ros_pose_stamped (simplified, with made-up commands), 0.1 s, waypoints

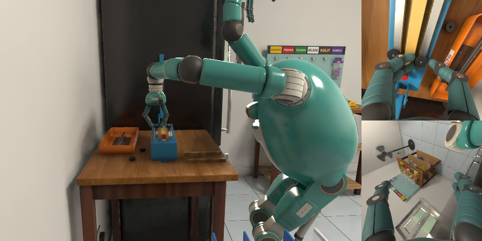R 120 -243 624, -49 -50 -71, 70 26 -66, 126, tips 0 -75 146, 12 74 147, -12 74 147. L 583 33 99, 0 0 -100, 90 43 0, 27, tips 0 23 145, 12 -21 146, -12 -22 146. Base. Camera 307 1211 381, 13 -97 -21, -99 -14 1
right_pose: {position: {x: 0.1197, y: -0.2431, z: 0.6240}, orientation: {x: -0.484, y: -0.789, z: 0.369, w: 0.082}}
right_gripper: {position: 0.1261}
right_thumb: {thumb_x: 0.0000, thumb_y: -0.0749, thumb_z: 0.1456}
right_index: {index_x: 0.0115, index_y: 0.0736, index_z: 0.1467}
right_middle: {middle_x: -0.0115, middle_y: 0.0736, middle_z: 0.1467}
left_pose: {position: {x: 0.5829, y: 0.0331, z: 0.0988}, orientation: {x: -0.534, y: -0.846, z: -0.002, w: 0.002}}
left_gripper: {position: 0.0273}
left_thumb: {thumb_x: 0.0000, thumb_y: 0.0228, thumb_z: 0.1452}
left_index: {index_x: 0.0115, index_y: -0.0214, index_z: 0.1462}
left_middle: {middle_x: -0.0115, middle_y: -0.0218, middle_z: 0.1462}
base: {forward: 0.0000, left: 0.0000, turn_left: 0.000}

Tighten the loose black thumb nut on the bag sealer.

right_pose: {position: {x: 0.1197, y: -0.2426, z: 0.6242}, orientation: {x: -0.484, y: -0.789, z: 0.369, w: 0.082}}
left_pose: {position: {x: 0.5827, y: 0.0336, z: 0.0988}, orientation: {x: -0.400, y: -0.917, z: -0.002, w: 0.002}}
left_gripper: {position: 0.0275}
left_thumb: {thumb_x: 0.0000, thumb_y: 0.0225, thumb_z: 0.1451}
left_index: {index_x: 0.0115, index_y: -0.0212, index_z: 0.1461}
left_middle: {middle_x: -0.0115, middle_y: -0.0213, middle_z: 0.1461}
base: {forward: 0.0002, left: -0.0002, turn_left: 0.000}
